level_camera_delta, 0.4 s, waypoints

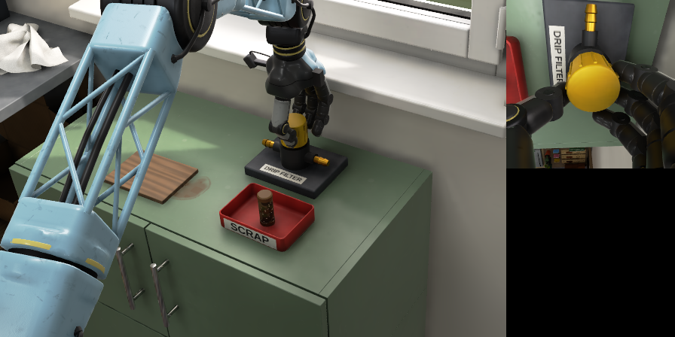R 6 904 1324, 4 100 7, 58 -8 81, 39, tips 0 -31 175, 30 31 178, 0 31 179, -30 14 174. Camera 1815, -6 60 80, 100 9 0

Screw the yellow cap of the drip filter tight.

R487499495498583500485t500525491i500482495m500480494r500499500
